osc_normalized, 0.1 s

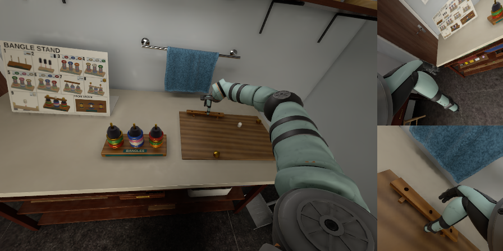R 637 -589 57, 0 0 -100, 84 -55 0, 69, tips 13 -2 104, 18 80 105, 3 80 105. L 337 400 306, 0 0 -100, -100 0 0, 81, tips 13 10 103, 18 -89 104, 3 -90 105. Base. Head -37 31. Camera 188 -54 521, 55 -51 -66, -58 -80 14

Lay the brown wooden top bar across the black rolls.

[0.000, 0.005, 0.000, 0.000, 0.000, 0.000, -0.71, 0.000, 0.000, 0.000, 0.000, 0.000, 0.000, 0.000, 0.000, 0.000, 0.000, 0.000, 0.000, 0.000, 0.000, 0.000, -1.00, 0.000, 0.000, 0.000, 0.000, 0.000, 0.000, 0.000, 0.000, 0.000, 0.000, 0.000, 0.000, 0.000, 0.000]
